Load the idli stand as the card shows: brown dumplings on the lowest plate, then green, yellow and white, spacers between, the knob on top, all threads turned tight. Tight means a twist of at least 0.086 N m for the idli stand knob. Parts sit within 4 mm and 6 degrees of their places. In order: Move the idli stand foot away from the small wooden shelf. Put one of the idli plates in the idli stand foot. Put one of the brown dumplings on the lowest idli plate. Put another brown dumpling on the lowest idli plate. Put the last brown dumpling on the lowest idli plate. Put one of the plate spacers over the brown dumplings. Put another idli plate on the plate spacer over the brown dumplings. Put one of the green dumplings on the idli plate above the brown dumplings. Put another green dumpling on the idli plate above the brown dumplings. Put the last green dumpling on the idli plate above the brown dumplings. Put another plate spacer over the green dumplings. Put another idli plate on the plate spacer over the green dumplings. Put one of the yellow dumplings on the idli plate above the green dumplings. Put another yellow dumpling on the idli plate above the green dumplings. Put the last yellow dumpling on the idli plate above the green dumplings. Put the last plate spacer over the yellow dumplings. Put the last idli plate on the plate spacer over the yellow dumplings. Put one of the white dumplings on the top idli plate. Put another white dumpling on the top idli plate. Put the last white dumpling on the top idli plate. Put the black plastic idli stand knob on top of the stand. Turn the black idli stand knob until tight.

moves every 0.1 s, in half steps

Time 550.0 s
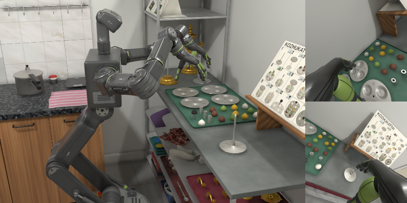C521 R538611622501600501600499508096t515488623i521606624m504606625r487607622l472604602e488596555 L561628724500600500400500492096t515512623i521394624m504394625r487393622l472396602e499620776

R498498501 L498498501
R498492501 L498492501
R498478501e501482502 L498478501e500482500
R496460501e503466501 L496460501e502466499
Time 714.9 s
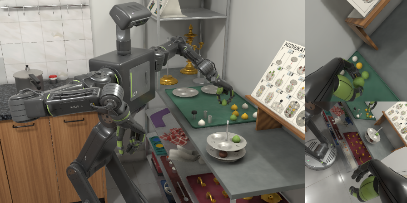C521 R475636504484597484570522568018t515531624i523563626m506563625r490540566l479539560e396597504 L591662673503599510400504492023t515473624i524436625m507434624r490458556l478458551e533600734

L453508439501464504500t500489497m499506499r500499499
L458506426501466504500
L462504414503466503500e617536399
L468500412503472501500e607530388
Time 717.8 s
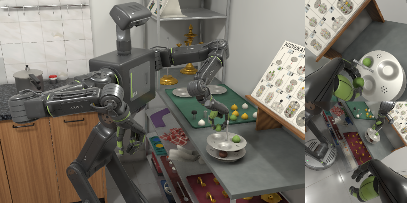C521 R475636503484597484570522568018t515531624i523563626m506563625r490540566l479539560e396597504 L569662595502599511401503484022t515473624i524437625m506435625r490457556l478458551e575587651

L498546494
L500542500
L499532503
L499518503
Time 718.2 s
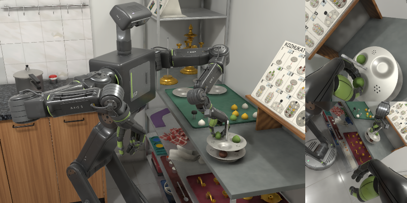C521 R475636503484597484570522568018t515531624i523563626m506563625r490540566l479539560e396597504 L569670594502599511401503484022t515473624i524437625m506435625r490457556l478458551e575593649

Lt500492498i500503499m500504498
Lt500497500i500501500m500501500
Lt500501500i500499500m500499500
Lt500503500i500497500m500497500
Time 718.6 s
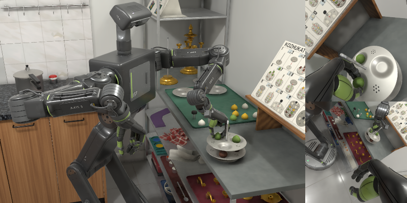C521 R475636503484597484570522568018t515531624i523563626m506563625r490540566l479539560e396597504 L569671594502599511401503484025t514474624i524436625m506434625r490457556l478458551e575594648

hold
hold
Lt500502500i500498500m500498500
L499494503
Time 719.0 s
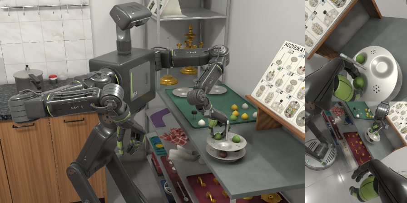C521 R475636503484597484570522568018t515531624i523563626m506563625r490540566l479539560e396597504 L569671594502599511401503484029t514476624i524433625m506431625r490457556l478458551e575594648

L499492503t500505500i500494500m500496500r500501501l500501501
L499490503t500504500i500494500m500496500r500501502l500501504
L499488503r500500505l500501503
Lt501501500r500501504l501502504
